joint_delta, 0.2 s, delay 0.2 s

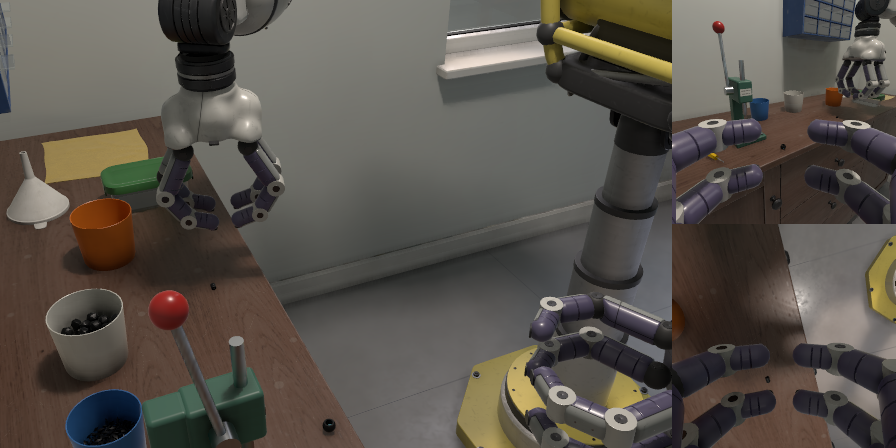R joints 97 13 -96 60 99 -90 -114, 867 -126 895, -2 0 -100, -94 34 2, 24, tips 29 -27 211, 29 22 211, -29 22 211, -29 -22 211. L joints 36 84 -58 116 -139 -16 -58, 726 421 948, 74 -67 -7, -67 -74 0, 50, tips 29 38 212, 29 -38 212, -29 -38 212, -29 37 212. Torso joints 565. Camera 1163 770 1468, -42 -74 -53, -87 49 0

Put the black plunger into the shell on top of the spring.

R478462486428486528383493t500504499i500498499m500498499r500502499 L501499499499497499503499t500500501i500500500m500500500r500500500
